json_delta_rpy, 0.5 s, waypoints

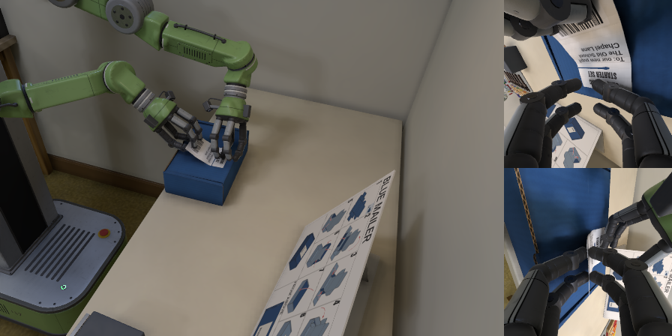R 564 84 107, 80 3 -60, 60 2 80, 0, tips 18 -6 146, 18 8 146, -18 9 146, -18 -5 146. L 661 74 99, 10 -64 -76, 26 76 -60, 12, tips 18 12 145, 18 -16 146, -18 -16 147, -18 16 147. Base. Camera 931 -711 802, -18 72 -67, 95 30 6

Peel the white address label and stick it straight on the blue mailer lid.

{"right": {"position": {"x": 3.8, "y": -0.4, "z": 4.3}, "grip": 0.22, "thumb": {"thumb_x": 0.0, "thumb_y": -20.0, "thumb_z": -0.1}, "index": {"index_x": 0.0, "index_y": 14.8, "index_z": -0.1}, "middle": {"middle_x": 0.0, "middle_y": 15.1, "middle_z": -0.1}, "ring": {"ring_x": 0.0, "ring_y": -21.7, "ring_z": -0.5}}, "left": {"position": {"x": -1.0, "y": -0.9, "z": -3.8}, "rotation": {"roll": -0.1, "pitch": 0.1, "yaw": 0.0}, "grip": 0.20, "thumb": {"thumb_x": 0.0, "thumb_y": 12.7, "thumb_z": 4.2}, "index": {"index_x": 0.0, "index_y": -0.3, "index_z": 0.1}, "middle": {"middle_x": 0.0, "middle_y": -0.3, "middle_z": 0.1}, "ring": {"ring_x": 0.0, "ring_y": -0.1, "ring_z": 0.2}}, "base": {"forward": -0.1, "left": -0.1, "turn_left": 0.0}}
